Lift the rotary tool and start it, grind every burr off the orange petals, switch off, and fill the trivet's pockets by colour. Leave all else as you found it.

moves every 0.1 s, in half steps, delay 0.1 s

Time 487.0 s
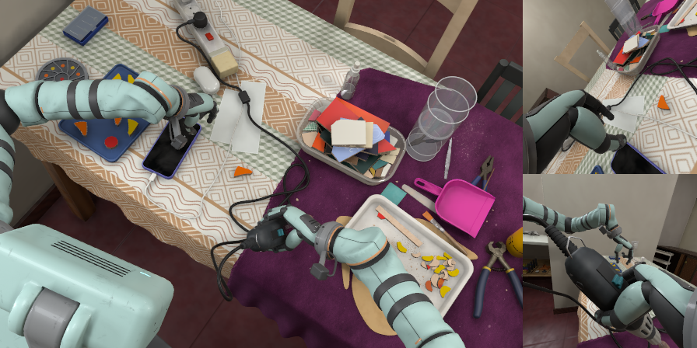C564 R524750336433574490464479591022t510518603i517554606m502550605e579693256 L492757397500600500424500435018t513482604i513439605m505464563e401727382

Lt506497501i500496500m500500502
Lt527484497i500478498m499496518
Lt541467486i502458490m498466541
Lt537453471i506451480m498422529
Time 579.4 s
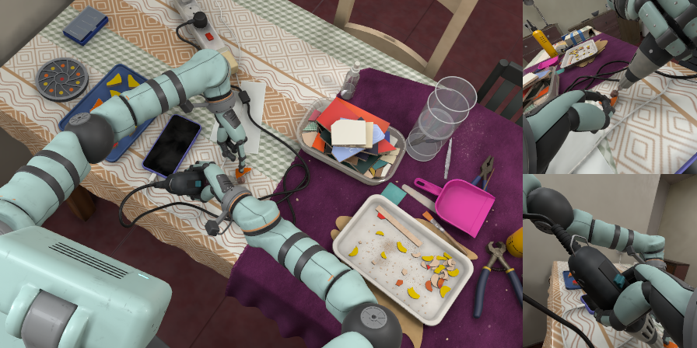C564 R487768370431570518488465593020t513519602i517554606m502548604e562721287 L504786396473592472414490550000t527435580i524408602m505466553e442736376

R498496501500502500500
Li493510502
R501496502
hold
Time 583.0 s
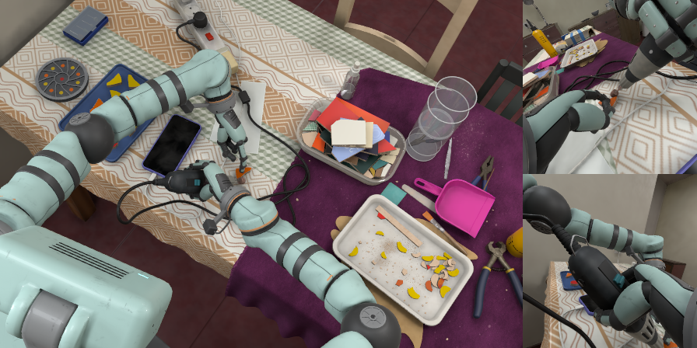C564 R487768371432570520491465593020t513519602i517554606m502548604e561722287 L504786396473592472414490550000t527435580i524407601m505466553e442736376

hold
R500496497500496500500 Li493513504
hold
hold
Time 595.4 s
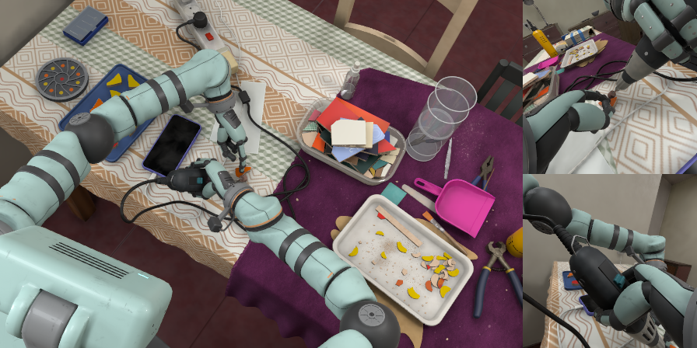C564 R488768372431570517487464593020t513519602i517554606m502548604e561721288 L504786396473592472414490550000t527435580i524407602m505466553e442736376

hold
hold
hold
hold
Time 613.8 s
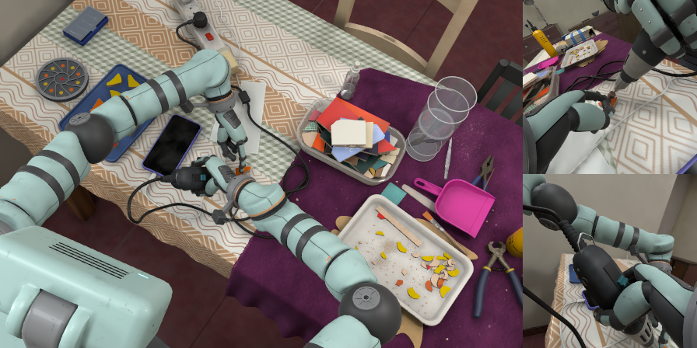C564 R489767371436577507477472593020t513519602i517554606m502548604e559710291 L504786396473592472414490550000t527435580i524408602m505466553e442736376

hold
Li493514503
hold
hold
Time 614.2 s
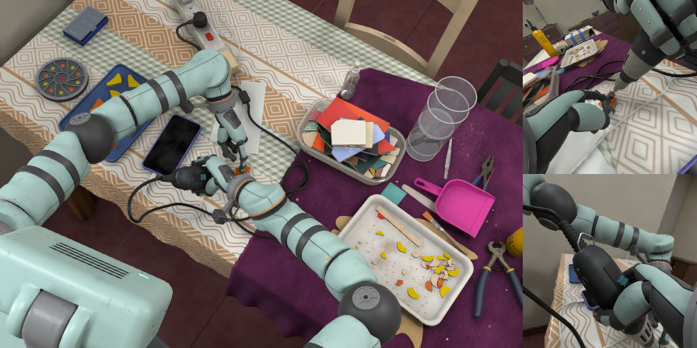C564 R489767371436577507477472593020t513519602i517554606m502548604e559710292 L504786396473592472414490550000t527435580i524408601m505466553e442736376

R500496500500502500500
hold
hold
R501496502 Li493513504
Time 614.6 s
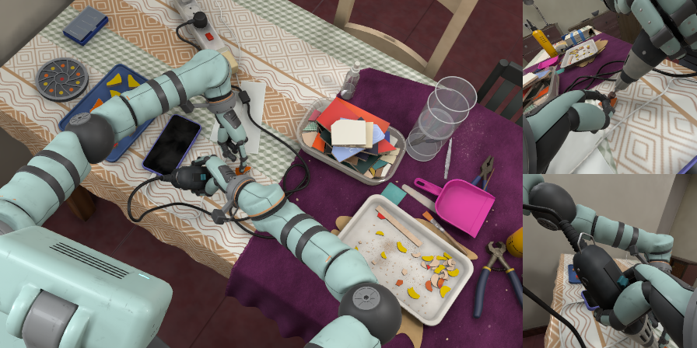C564 R489767372436576508478472593020t513519602i517554606m502548604e559710291 L504786396473592472414490550000t527435580i524408601m505466553e442736376

hold
Li493513504
hold
Li493512504
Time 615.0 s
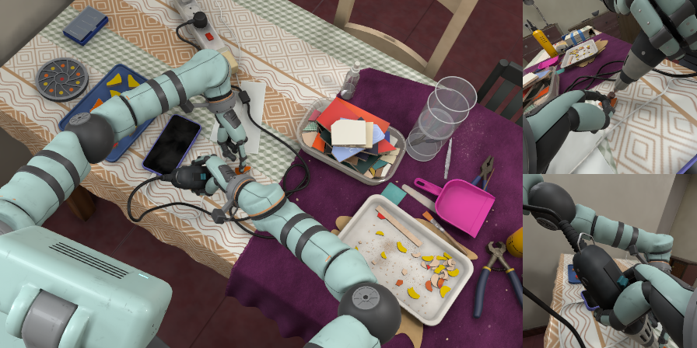C564 R489767372436576508478472593020t513519602i517554606m502548604e559710292 L504786396473592472414490550000t527435580i524408602m505466553e442736376

hold
Li493511503
hold
Li493510503
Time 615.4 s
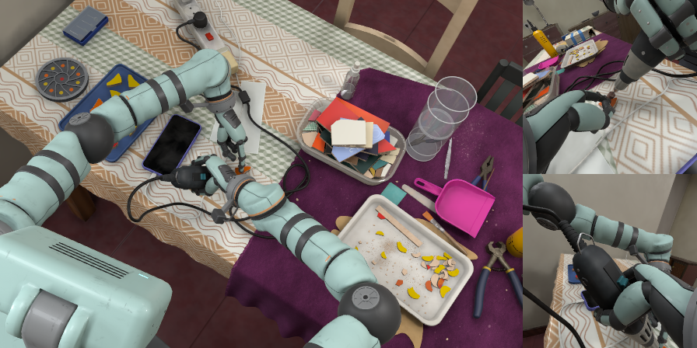C564 R489767372436576508478472593020t513519602i517554606m502548604e559710292 L504786396473592472414491550000t527435580i524408603m505466553e442736376

R501496502
hold
R500496500502502499500 Li493510503
hold
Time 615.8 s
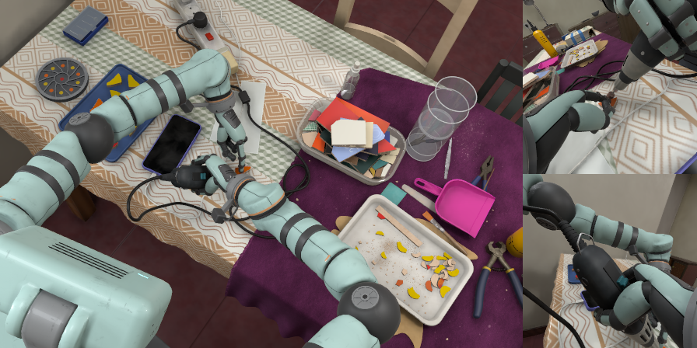C564 R489767372436576508478472593020t513519602i517554606m502548604e558710292 L504786396473592472414491550000t527435580i524408603m505466553e442736376

R503496500500500500500 Li493510503
R503496500
hold
Li493509502
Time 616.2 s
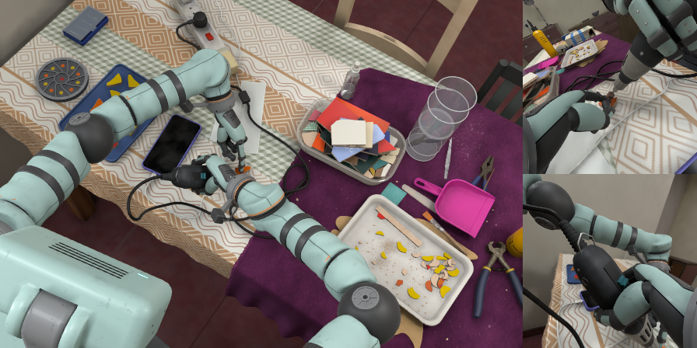C564 R489767372436577509479471593020t513519602i517554606m502548604e559710292 L504786396473592472414490550000t527435580i524408602m505466553e442736376

hold
hold
Li493511502
hold
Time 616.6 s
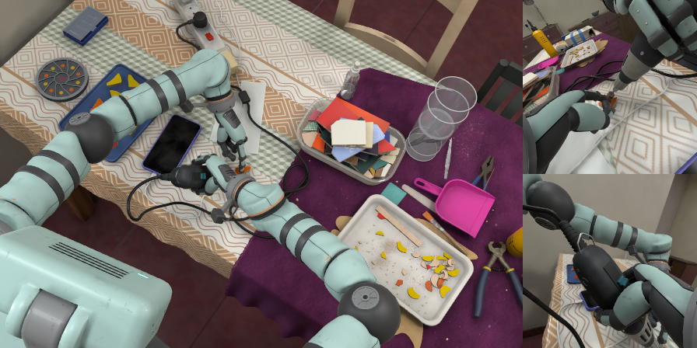C564 R489767372436577509479471593020t513519602i517554606m502548604e559710292 L504786396473592472414490550000t527435580i524408602m505466553e442736376

R502494499
hold
Li493510503
R501496502
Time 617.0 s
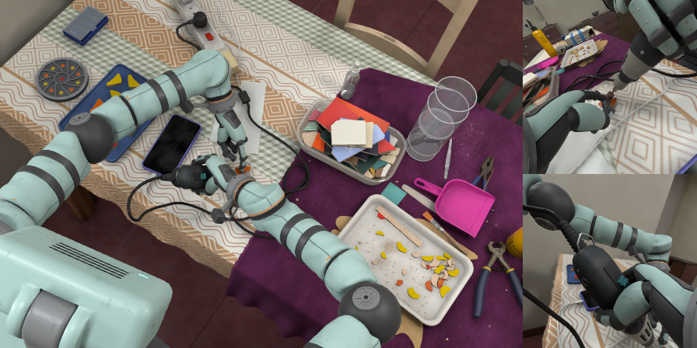C564 R489767372436576509479471593020t513519602i517554606m502548604e559710291 L504786396473592472414490550000t527435580i524408601m505466553e442736376

hold
hold
hold
Li493511504
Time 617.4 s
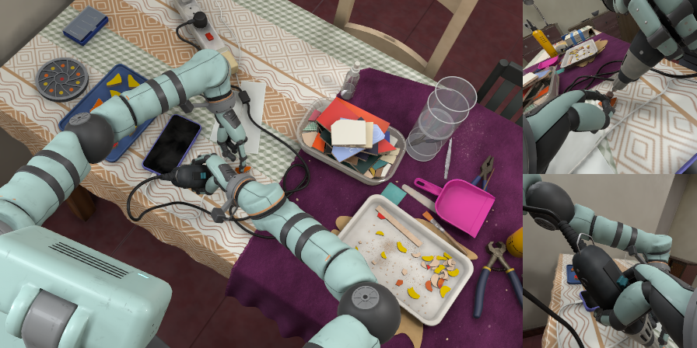C564 R489767372436577509479471593020t513519602i517554606m502548604e558710292 L504786396473592472414490550000t527435580i524408601m505466553e442736376

hold
R500496500500502500500 Li493512504
hold
Li493511503
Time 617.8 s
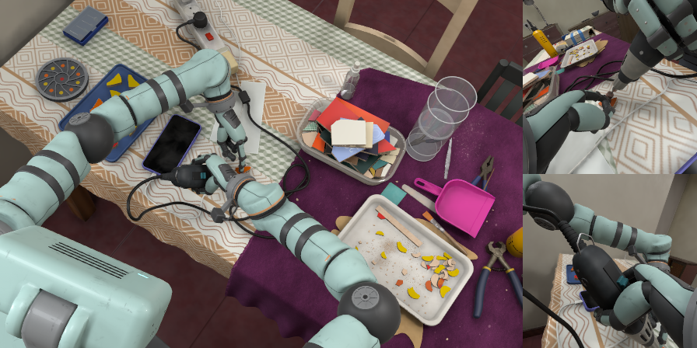C564 R489767372436576510479471594020t513519602i517554606m502548604e559710292 L504786396473592472414490550000t527435580i524408602m505466553e442736376

R503496500
hold
R501496502
hold
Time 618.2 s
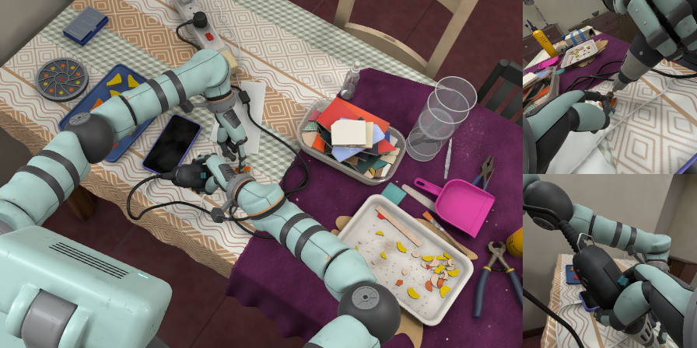C564 R489767373436576510480471594020t513519602i517554606m502548604e558710292 L504786396473592472414490550000t527435580i524408602m505466553e442736376

hold
hold
hold
hold
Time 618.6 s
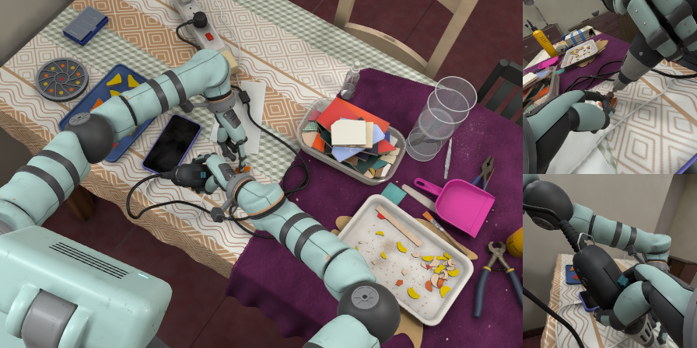C564 R489767373436576510480471594020t513519602i517554606m502548604e558710292 L504786396473592472414490550000t527435580i524408602m505466553e442736376

hold
Li493510502
hold
R501496502
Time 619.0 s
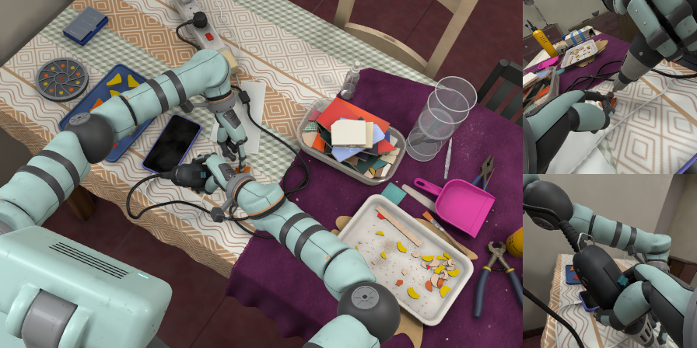C564 R489767373436576510480471594020t513519602i517554606m502548604e558710292 L504786396473592472414490550000t527435580i524408602m505466553e442736376

hold
Li493511503
hold
hold
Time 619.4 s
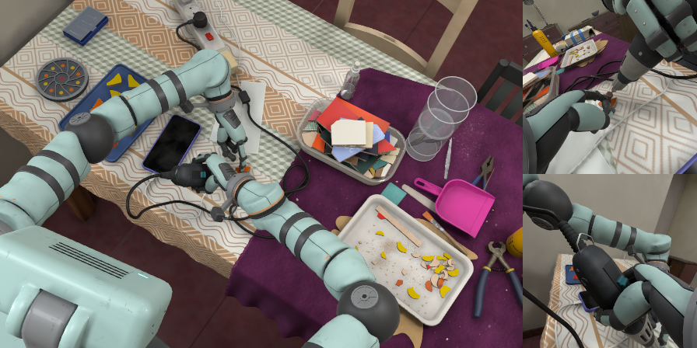C564 R489767373436576510480471594020t513519602i517554606m502548604e558710292 L504786396473592472414490550000t527435580i524408602m505466553e442736376

R500496500500502500500 Li493512503
hold
hold
R503496500
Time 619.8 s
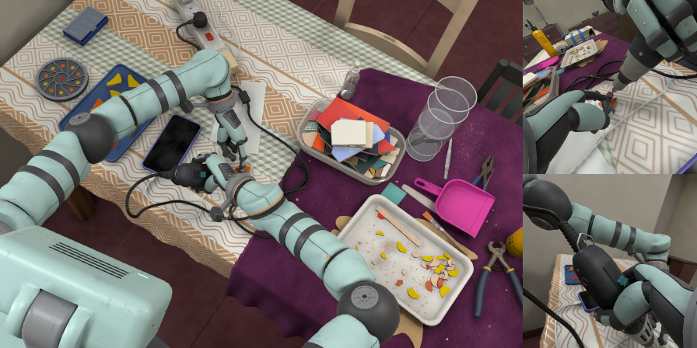C564 R489767373436576510481471594020t513519602i517554606m502548604e558710292 L504786396473592472414490550000t527435580i524408602m505466553e442736376

hold
Li493512504
R500496500
hold
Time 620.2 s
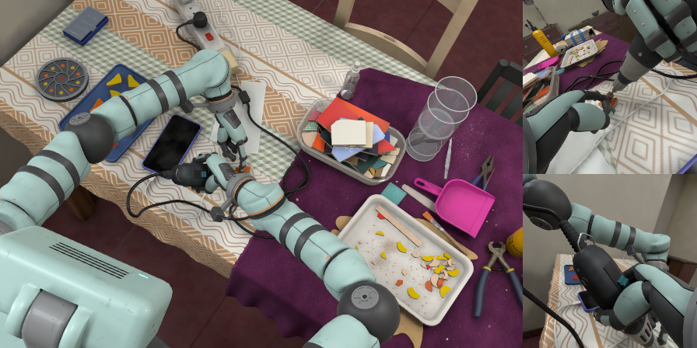C564 R489767373436576510481471594020t513519602i517554606m502548604e558710292 L504786396473592472414490550000t527435580i524408602m505466553e442736376

hold
R501496502
Li493511503
hold
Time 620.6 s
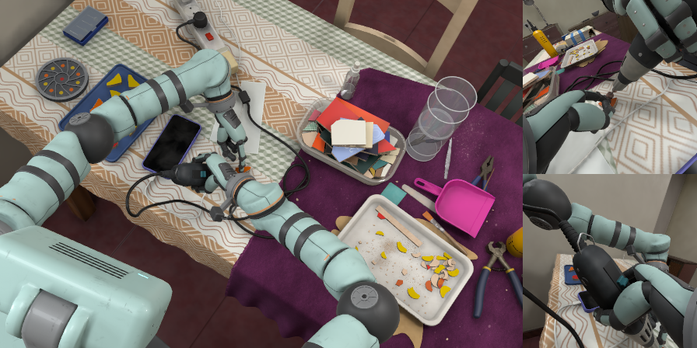C564 R489767373436576510481471594020t513519602i517554606m502548604e558710292 L504786396473592472414490550000t527435580i524408602m505466553e442736376

hold
R500496500502502499500
hold
R503496500500500500500
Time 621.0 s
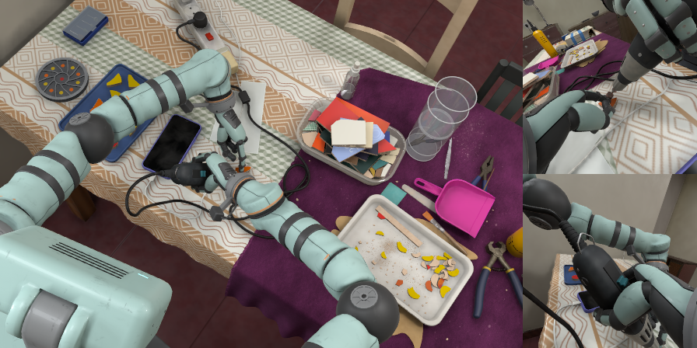C564 R489767374437577511481471594020t513519602i517554606m502548604e558710292 L504786396473592472414490550000t527435580i524408602m505466553e442736376

hold
R500496500 Li493511502
hold
hold
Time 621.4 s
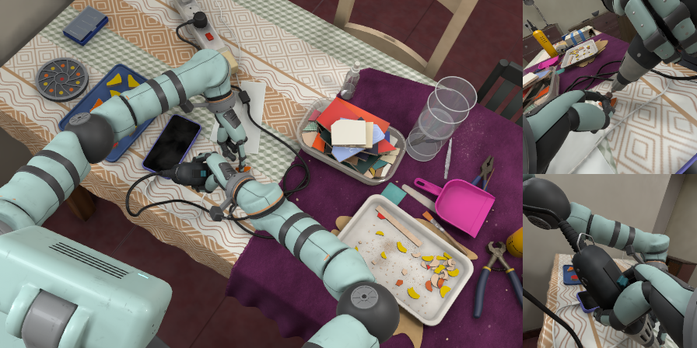C564 R489767374436576511481471594020t513519602i517554606m502548604e558711292 L504786396473592472414490550000t527435580i524408602m505466553e442736376

hold
Li493511503
hold
hold
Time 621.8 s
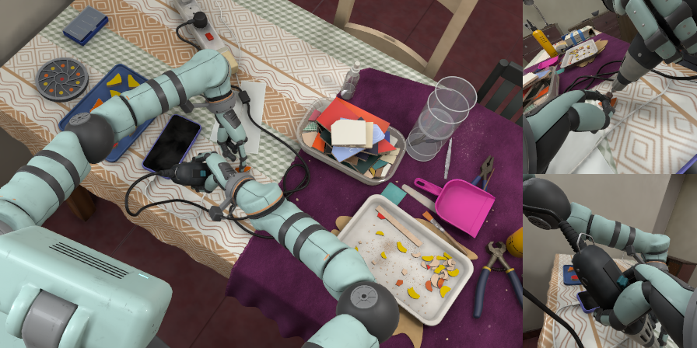C564 R489767374436576511481471594020t513519602i517554606m502548604e558710292 L504786396473592472414490550000t527435580i524408601m505466553e442736376

hold
R501496502500502500500 Li493511504
hold
Li493512504
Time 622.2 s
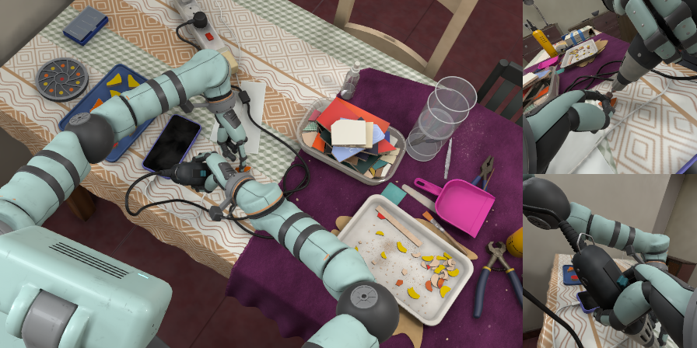C564 R489767374436576512482471594020t513519602i517554606m502548604e558711292 L504786396473592472414490550000t527435580i524408602m505466553e442736376

hold
Li493511503
hold
hold
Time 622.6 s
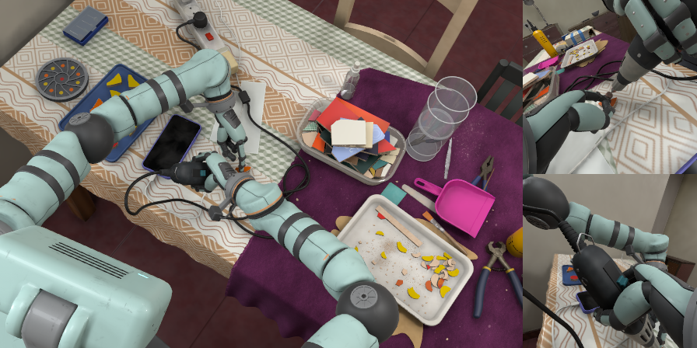C564 R489767374436576512482471594020t513519602i517554606m502548604e558711292 L504786396473592472414490550000t527435580i524408602m505466553e442736376

R501496502
hold
R500496500500502500500 Li493510502
hold
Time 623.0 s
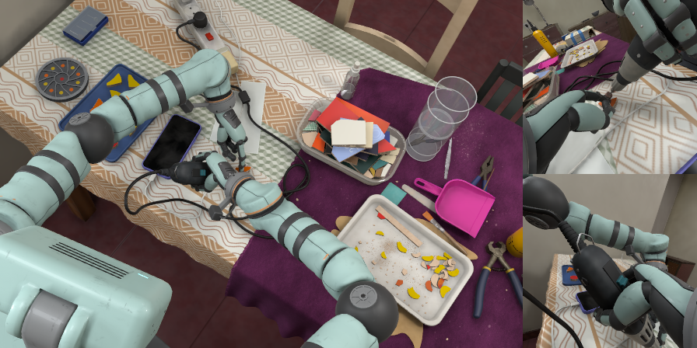C564 R489767374436576512483471594020t513519602i517554606m502548604e558711292 L504786396473592472414490550000t527435580i524408602m505466553e442736376

hold
hold
R501496502 Li493511503
hold
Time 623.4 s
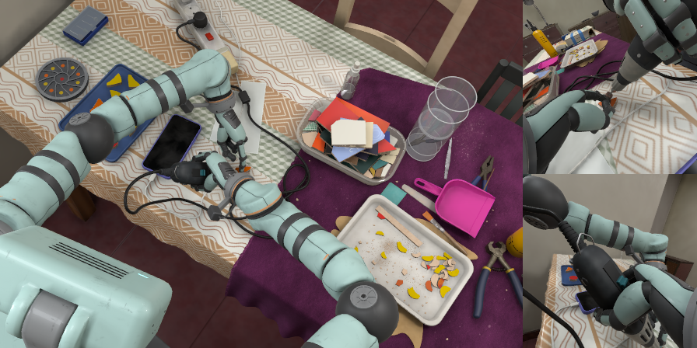C564 R489767374436576512483471594020t513519602i517554606m502548604e558711292 L504786396473592472414490550000t527435580i524408602m505466553e442736376

hold
hold
hold
R501496502499502498500
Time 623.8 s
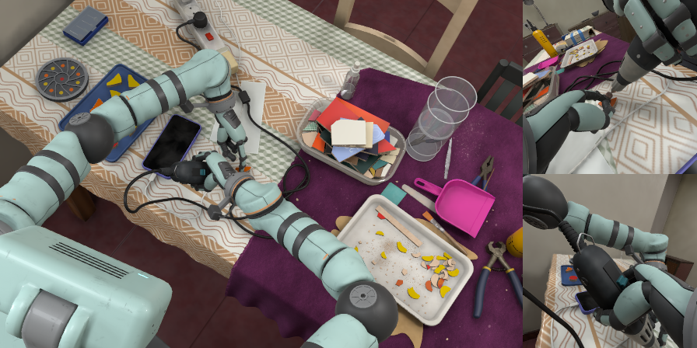C564 R489767374436576512483471594020t513519602i517554606m502548604e558711292 L504786396473592472414490550000t527435580i524408602m505466553e442736376

hold
Li493512504
hold
hold
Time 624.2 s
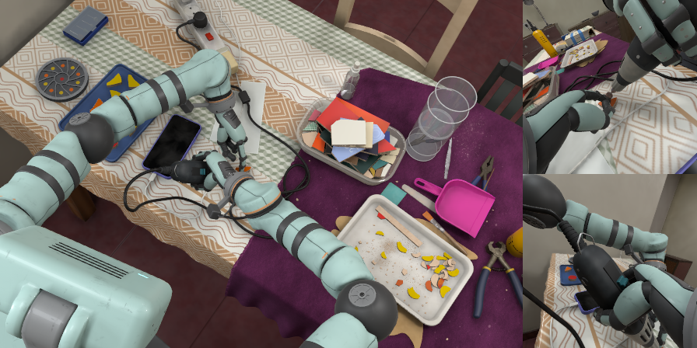C564 R489767375437577512484472595020t513519602i517554606m502548604e557710293 L504786396473592472414490550000t527435580i524408602m505466553e442736376

Li493511503
hold
hold
R500496500502502499500
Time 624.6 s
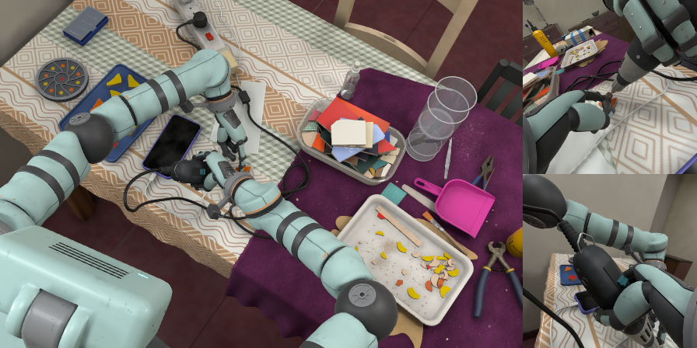C564 R489767375437577512484472595020t513519602i517554606m502548604e557710293 L504786396473592472414490550000t527435580i524408602m505466553e442736376

hold
R501496502500500500500
hold
hold
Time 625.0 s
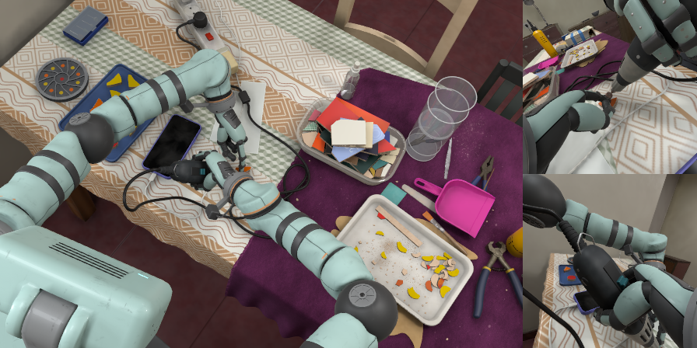C564 R489767375437577513485471595020t513519602i517554606m502548604e557710293 L504786396473592472414490550000t527435580i524408602m505466553e442736376

hold
hold
hold
hold
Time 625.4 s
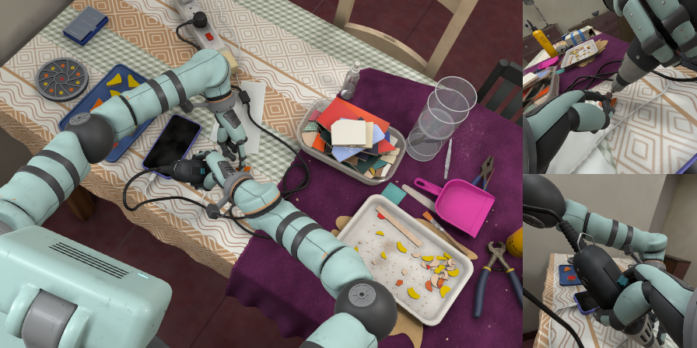C564 R489767375437577513485471595020t513519602i517554606m502548604e557710293 L504786396473592472414490550000t527435580i524408602m505466553e442736376

R501496502500502500500
Li493511502
hold
hold
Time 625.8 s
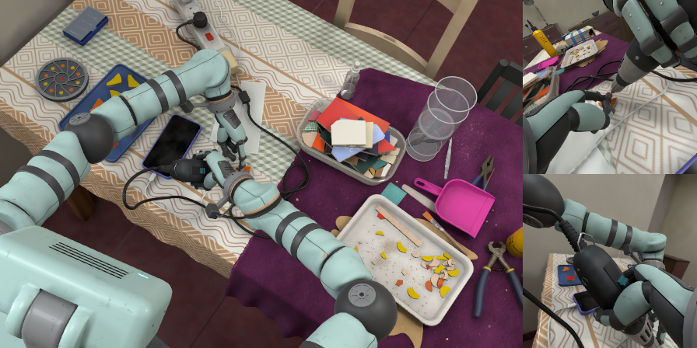C564 R489767375437577514486471595020t513519602i517554606m502548604e557710293 L504786396473592472414490550000t527435580i524408602m505466553e442736376

hold
hold
R501496502
Li493511503
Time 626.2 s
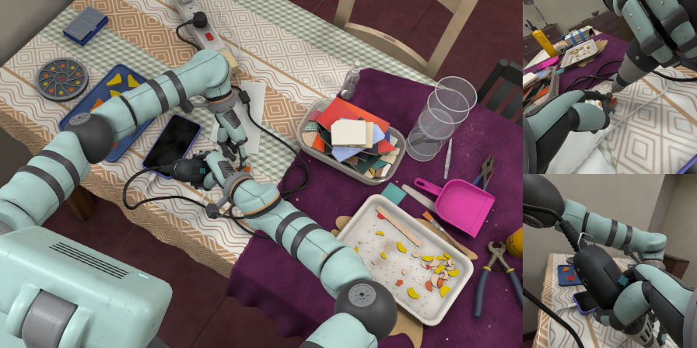C564 R489767375437577514486471595020t513519602i517554606m502548604e557710293 L504786396473592472414490550000t527435580i524408601m505466553e442736376

hold
R500496500 Li493511504
hold
Li493512504
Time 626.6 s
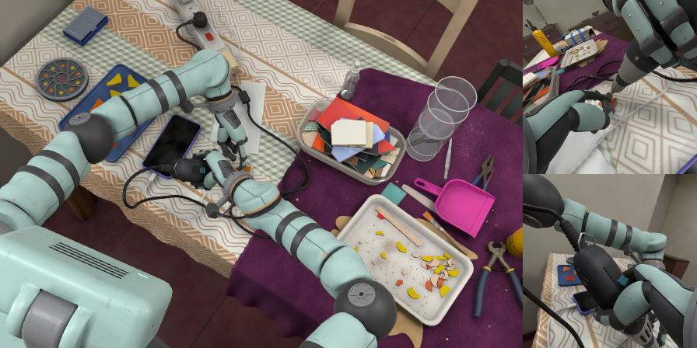C564 R489767376437577514486471595020t513519602i517554606m502548604e557710293 L504786396473592472414490550000t527435580i524408602m505466553e442736376

R501496502500502500500
hold
hold
hold
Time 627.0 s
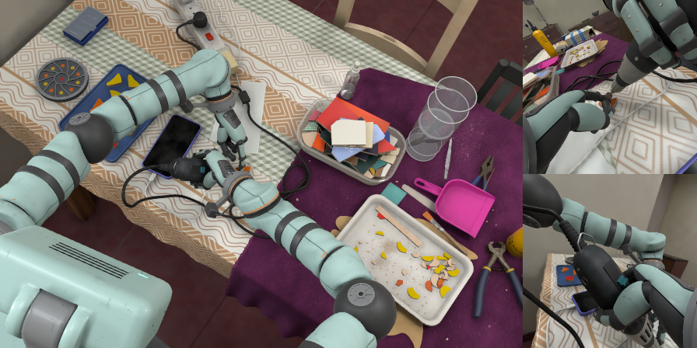C564 R489767376437576515487471595020t513519602i517554606m502548604e557710293 L504786396473592472414490550000t527435580i524408602m505466553e442736376

hold
hold
hold
Li493511503
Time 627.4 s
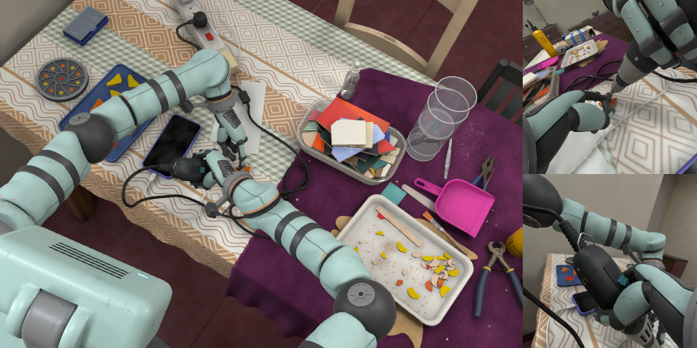C564 R489767376437576515487471595020t513519602i517554606m502548604e557710293 L504786396473592472414490550000t527435580i524408602m505466553e442736376

R501496502
hold
hold
hold
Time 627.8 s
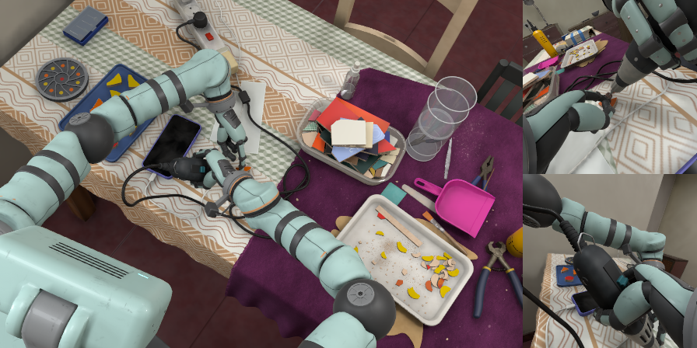C564 R489767376437576515487471595020t514519602i517554606m502548604e557710293 L504786396473592472414490550000t527435580i524408602m505466553e442736376

R500496500502502499500 Li493511502
hold
R500496500500500500500
Li493512503
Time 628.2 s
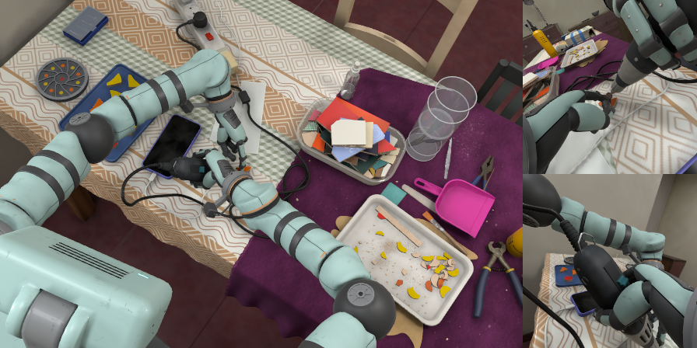C564 R489767376438577516488471595020t514519602i517554606m502548604e557711293 L504786396473592472414490550000t527435580i524408601m505466553e442736376

Li493511503
hold
hold
R501496502 Li493512504
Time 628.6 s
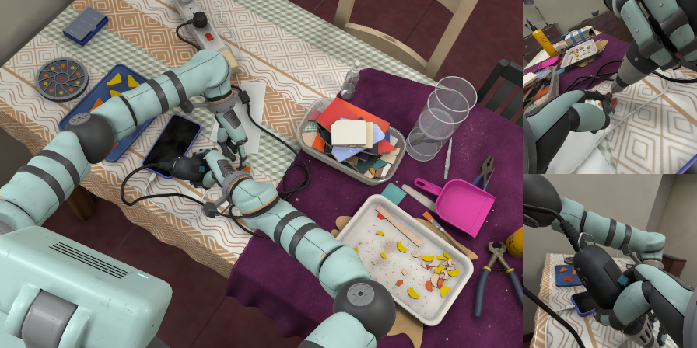C564 R489767376437576515488471595020t514519602i517554606m502548604e557711293 L504786396473592472414490550000t527435580i524408601m505466553e442736376

hold
Li493513504
Li493512503
hold
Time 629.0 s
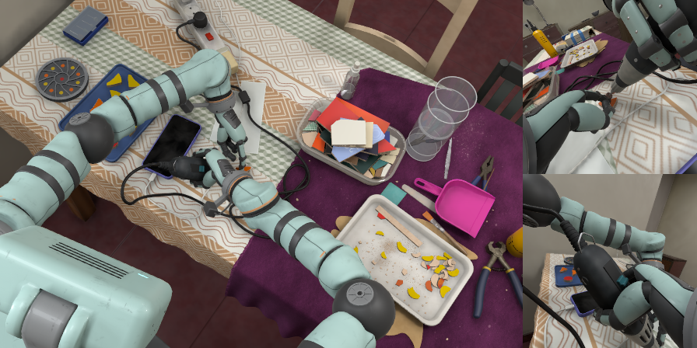C564 R489767377437576515488471595020t514519602i517554606m502548604e557711293 L504786396473592472414490550000t527435580i524408602m505466553e442736376

R503496500500502500500
hold
R500496500
hold
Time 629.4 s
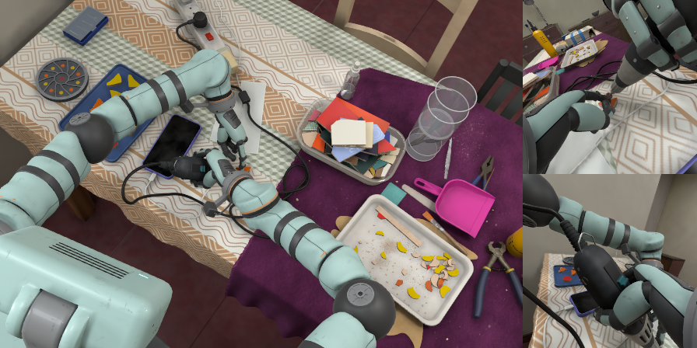C564 R489767377437576516489471595020t514519602i517554606m502548604e557711293 L504786396473592472414490550000t527435580i524408602m505466553e442736376

hold
R501496502
hold
hold
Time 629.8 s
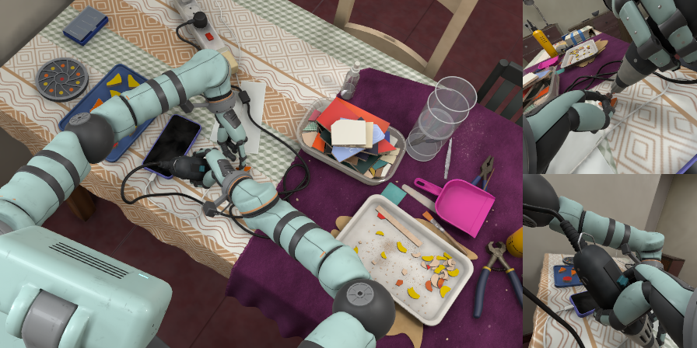C564 R489767377437576516489471595020t514519602i517554606m502548604e557711293 L504786396473592472414490550000t527435580i524408602m505466553e442736376

hold
hold
hold
Li494511503
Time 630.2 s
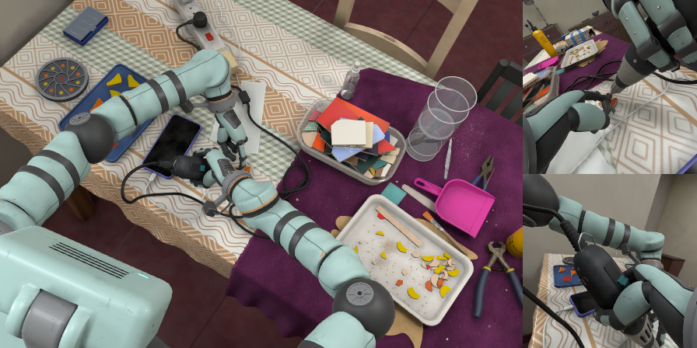C564 R489767377437576516489471595020t514519602i517554606m502548604e557711293 L504786396473592472414490550000t527435580i524408602m505466553e442736376

R501496502
hold
R500496500
hold
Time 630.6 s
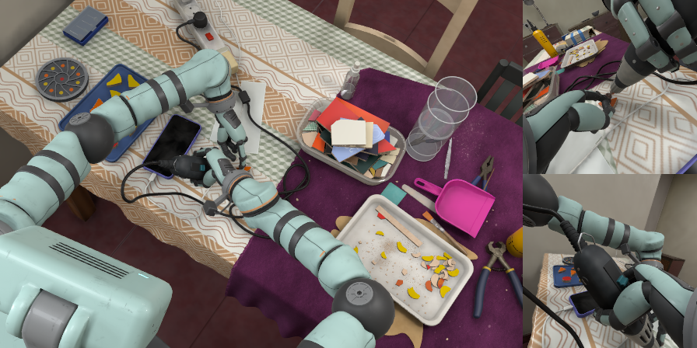C564 R489767377437576516489471595020t514519602i517554606m502548604e557711293 L504786396473592472414490550000t527435580i524408602m505466553e442736376

hold
hold
R500496500502502499500
hold
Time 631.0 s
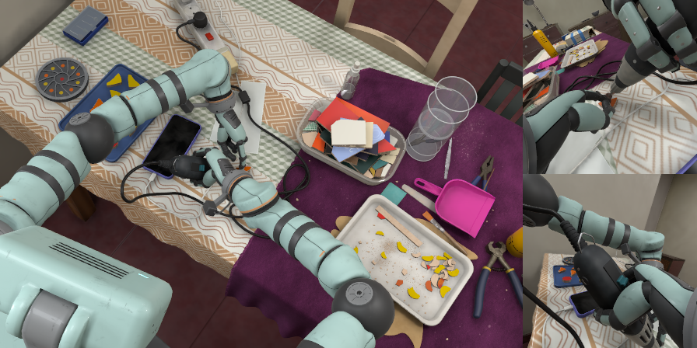C564 R489767377437576516489471595020t514519602i517554606m502548604e557711293 L504786396473592472414490550000t527435580i524408602m505466553e442736376

R502496499500500500500 Li493510503
hold
R500496500
hold
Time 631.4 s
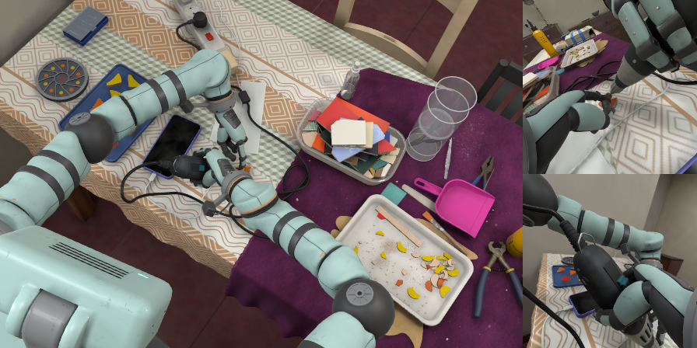C564 R489767377438576517490471595020t514519602i517554606m502548604e557711293 L504786396473592472414490550000t527435580i524408602m505466553e442736376

R501496502
hold
hold
hold
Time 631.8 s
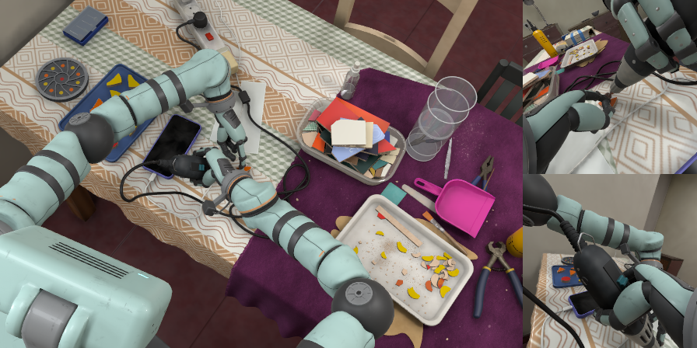C564 R489767378438576517490471595020t514519602i517554606m502548604e556711293 L504786396473592472414490550000t527435580i524407602m505466553e442736376

R500496500500502500500
Li493511504
hold
R503496500
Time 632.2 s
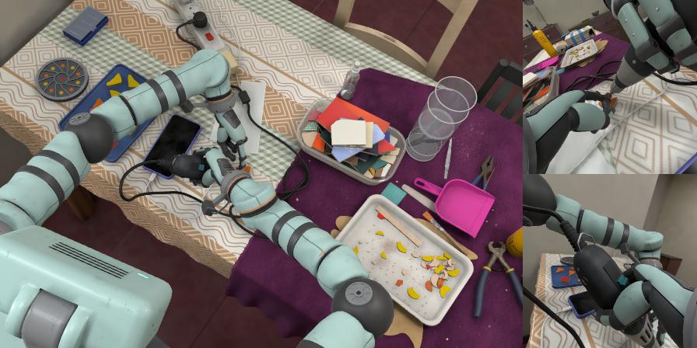C564 R489767378438576517491471595020t514519602i517554606m502548604e556711293 L504786396473592472414490550000t527435580i524407602m505466553e442736376

Li493510503
Li493511503
hold
R500496500
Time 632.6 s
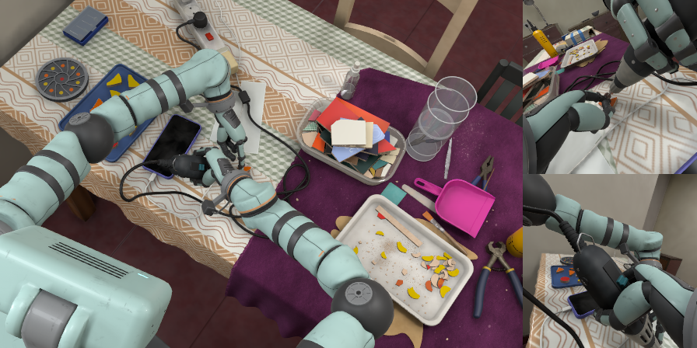C564 R489767378438576518491471595020t513519602i517554606m502548604e556711293 L504786396473592472414490550000t527435580i524408603m505466553e442736376

hold
R501496502500502500500
hold
Li493511502
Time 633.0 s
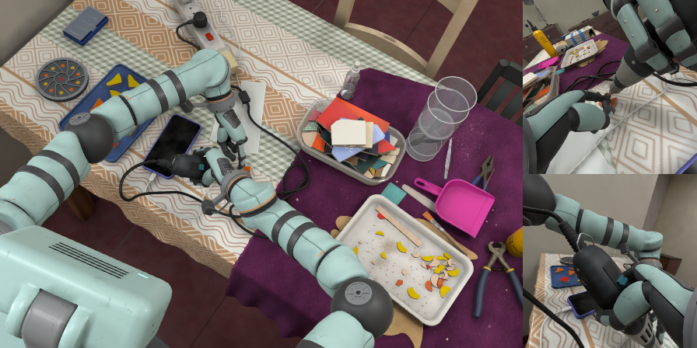C564 R489767378438576518492471595020t513519602i517554606m502548604e556711293 L504786396473592472414491550000t527435580i524408603m505466553e442736376

hold
Li493510502
Li493511502
R501496502
